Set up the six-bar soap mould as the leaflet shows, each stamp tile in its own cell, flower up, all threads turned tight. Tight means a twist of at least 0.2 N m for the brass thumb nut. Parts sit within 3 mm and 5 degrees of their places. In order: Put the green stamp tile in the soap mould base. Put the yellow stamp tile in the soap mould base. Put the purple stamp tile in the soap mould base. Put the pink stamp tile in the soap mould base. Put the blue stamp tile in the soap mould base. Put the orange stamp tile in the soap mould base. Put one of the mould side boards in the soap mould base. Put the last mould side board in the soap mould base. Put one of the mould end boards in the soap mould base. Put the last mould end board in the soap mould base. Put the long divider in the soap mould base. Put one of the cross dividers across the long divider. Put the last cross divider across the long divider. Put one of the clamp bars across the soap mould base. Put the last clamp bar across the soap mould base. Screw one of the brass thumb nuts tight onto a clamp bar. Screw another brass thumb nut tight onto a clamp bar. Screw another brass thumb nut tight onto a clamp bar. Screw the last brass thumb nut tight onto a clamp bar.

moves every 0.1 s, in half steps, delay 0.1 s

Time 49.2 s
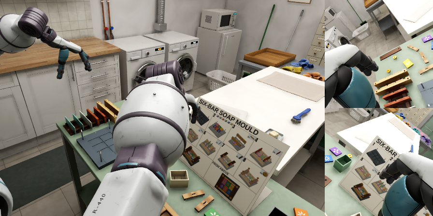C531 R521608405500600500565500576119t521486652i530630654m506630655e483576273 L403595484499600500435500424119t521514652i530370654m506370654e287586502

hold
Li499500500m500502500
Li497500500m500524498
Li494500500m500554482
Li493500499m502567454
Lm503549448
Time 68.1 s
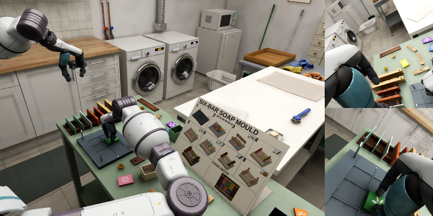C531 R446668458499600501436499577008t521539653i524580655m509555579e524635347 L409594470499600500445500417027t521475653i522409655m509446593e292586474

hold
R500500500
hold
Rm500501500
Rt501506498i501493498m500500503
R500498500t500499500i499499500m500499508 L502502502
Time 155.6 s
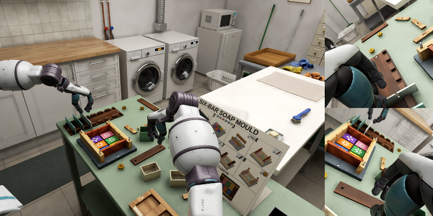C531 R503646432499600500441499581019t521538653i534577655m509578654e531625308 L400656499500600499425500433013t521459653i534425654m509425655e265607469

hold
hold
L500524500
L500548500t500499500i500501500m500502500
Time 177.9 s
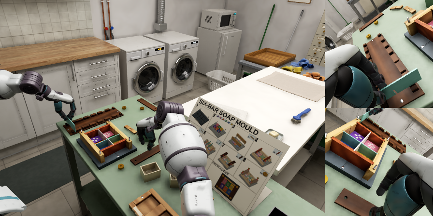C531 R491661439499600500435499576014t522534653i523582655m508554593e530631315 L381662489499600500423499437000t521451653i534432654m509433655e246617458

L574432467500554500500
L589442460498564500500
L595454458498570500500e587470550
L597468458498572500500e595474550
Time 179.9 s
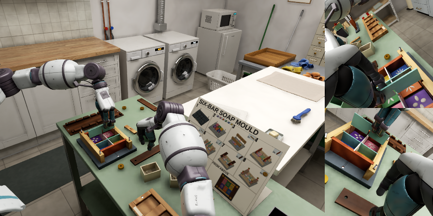C531 R491661439499600500435499576014t522534653i523582655m508554593e530630315 L440652463502600497436503577000t522451653i534432654m510433655e316614485

L500512498
L500514500
L500514500
L500512500e500496500
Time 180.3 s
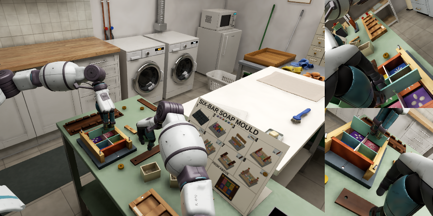C531 R491661439499600500435499576014t522534653i523582655m508554593e530630315 L440654463501600497436504577000t521451653i534432654m510433655e315615485

Le500494500
hold
hold
hold
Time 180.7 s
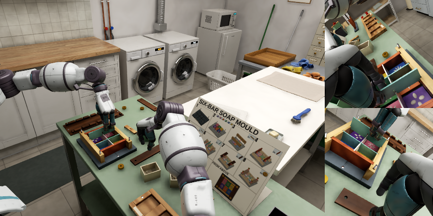C531 R491661439499600500435499576014t522534653i523582655m508554593e530631315 L440655463501600497436503577000t522451653i534432654m510433655e315615485

L500520500
L500540502
L500546502
L500536500
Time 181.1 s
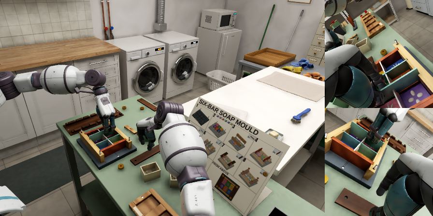C531 R491661439499600500435499576014t522534653i523582655m508554593e530631315 L440661463501600497436504577000t522451653i534432654m510433655e315617485

L500522498
Le500500500
hold
L500514502498500502500
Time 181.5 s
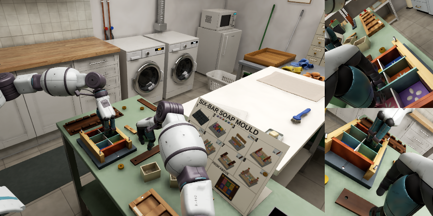C531 R491661439499600500435499576014t522534653i523582655m508554593e530631315 L440663463502600497436504577000t521451653i534432654m509434654e315619485

hold
hold
L498506500
L500500500
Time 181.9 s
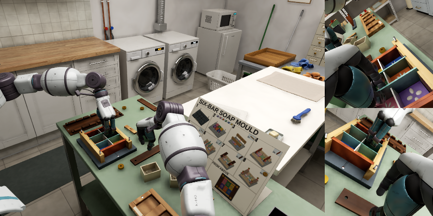C531 R491661439499600500435499576014t522534653i523582655m508554593e530631315 L440663463502600496436504577000t521451653i534432654m509434654e315619485

L500498500
L502496498498500498500
hold
L500498500
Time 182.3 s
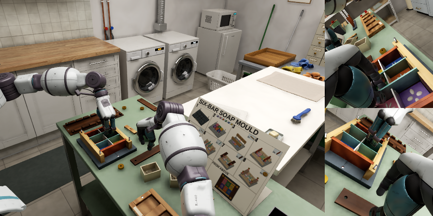C531 R491661439499600500435499576014t522534653i523582655m508554593e530631315 L440662463502600495436505577000t521452653i534432654m510433654e315619485

L500498500
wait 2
L500502500
L500504500
L500506500
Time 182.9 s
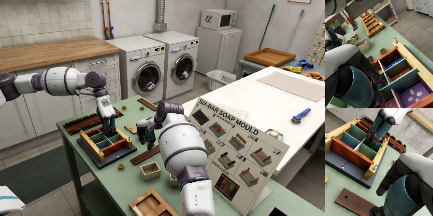C531 R491661439499600500435499576014t522534653i523582655m508554593e530631315 L440662463502600495436505577000t521452653i534432654m510433654e315619485

L500506500
L500506500
L500504500
L500504500
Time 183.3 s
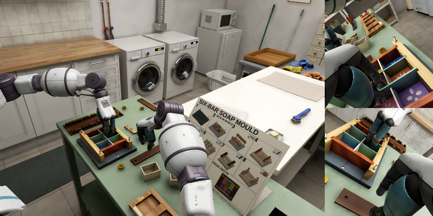C531 R491661439499600500435499576014t522534653i523582655m508554593e530631315 L440663463502600495436505577000t521452653i534432654m510433655e315620485

L500506500
L500506500
L500504500
hold
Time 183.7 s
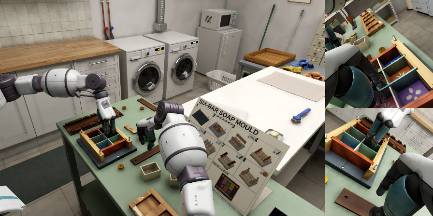C531 R491661439499600500435499576014t522534653i523582655m508554593e530631315 L440665463502600495436505577000t521452653i534432654m510433655e315621485

hold
R500524500 Lt501492497i499503499m499505498
R500548500 L500498500t500497499i500501499m500502499
R500558500e501514490 Lt500501500i500499500m500499500
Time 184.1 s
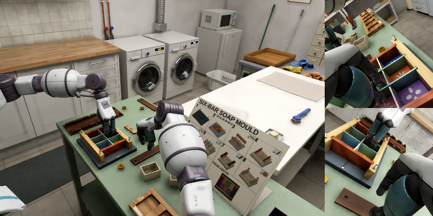C531 R491664439499600500435499576014t522534653i523582655m508554593e530633314 L440665463502600495436505577000t521452653i533432654m509433655e314621485

R500552500t500502500i500499500e500512494 Le500492498
R500530500t500506500i500496500 Lt500501500i500499500m500499500
R500512500 L500496500i500499500m500499500
Rt499505500i500496500 L500484502t500503500i500497500m500497500
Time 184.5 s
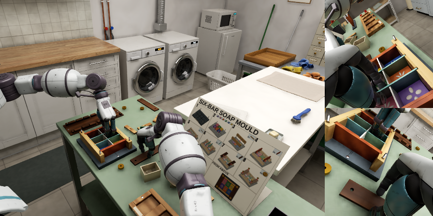C531 R491673439499600500435499576012t522536653i523581655m508554593e530634313 L440664463502600495436505577002t521454653i534431654m510432655e314620485

Rt500505500i501495500 L501466508500496500500t500506500i500495500m500493500
Rt500505500 L502454534502482502500t500505500
Rt500506500i501495500 L502452562502466504500t500503500e478462495
Rt500503499i500497499 L502456588502452502500
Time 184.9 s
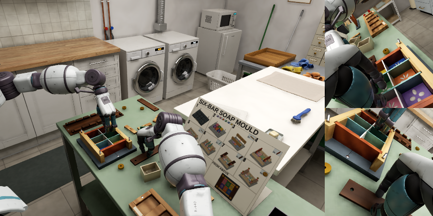C531 R491673439499600500435499576005t521540654i524577655m508554593e530635313 L440658466502600496432504573012t521458653i534427654m510426655e314617485

Rt501507497i501493498m500500498 L504464600504444502500
Rt501512496i502489496m500499496e502502500 L504472600504446502500e478468495
Rt501513496i502488496 L504474588504452502500m499501500e482466493
Rm500500496 L502480566504464502500
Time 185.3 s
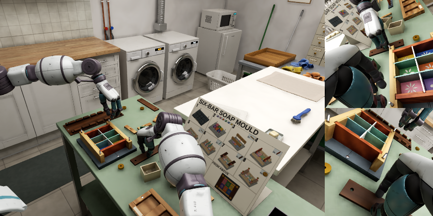C531 R491673439499600501435499576005t521540654i524577655m508554590e530634313 L441649488500600498408501538013t521459653i534426654m510425655e309608483

Rm500500496 L501484544504476500500
Rm500500496 L501496522504488500500
Rm500500496
hold
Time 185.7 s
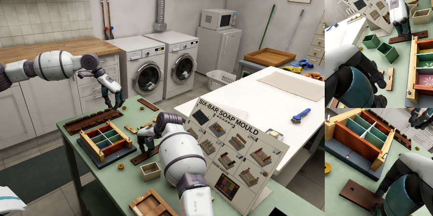C531 R491673439499600500435499576005t521540654i524577655m509554585e530634313 L441647497499600500403499524013t521459653i534426654m509426655e308606483

Rm500500496 L500500500
R500500500
R500484500m500500497
R498462500m500501498
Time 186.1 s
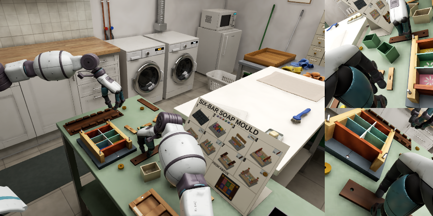C531 R491673439499600500435499576005t521540654i524577655m509554582e530634313 L441647497499600500403499524013t521459653i534426654m509426655e308606483

R490438497
R478426497m500502498
R458428493
R437438490
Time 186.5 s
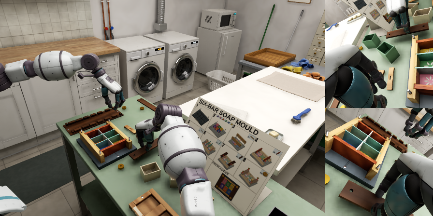C531 R489661439499600501435499576005t521540654i524577655m509555579e530630315 L441647497499600500403499524013t521459653i534426654m509426655e308606483

R415454486e499474516
R399468485e499476518
R397480483e496482526
R405488484e496488526
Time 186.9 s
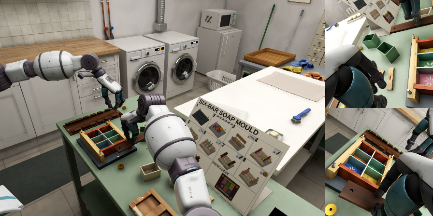C531 R468650436500600500435500576006t521540654i524577655m509556578e530624320 L441647497499600500403499524013t521459653i534426654m509426655e308606483

R429492489e497488522
R452494493e497494518
R476498496
hold
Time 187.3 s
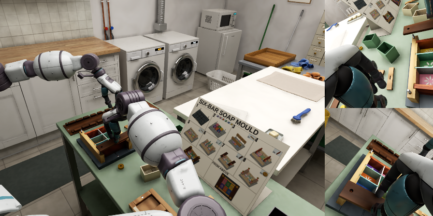C531 R455648434500600500435500576006t521540654i524577655m509556578e530623323 L441647497499600500403499524013t521459653i534426654m509426655e308606483

hold
hold
R502506500498502504500
R502512500495504508500
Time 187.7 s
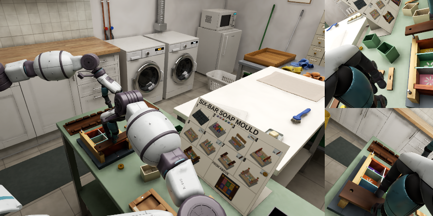C531 R454649434499600500435499576006t521540654i524577655m509556578e530623323 L441647497499600500403499524013t521459653i534426654m509426655e308606483

R502514500496504506500
R502512500
R500512500
R498512500
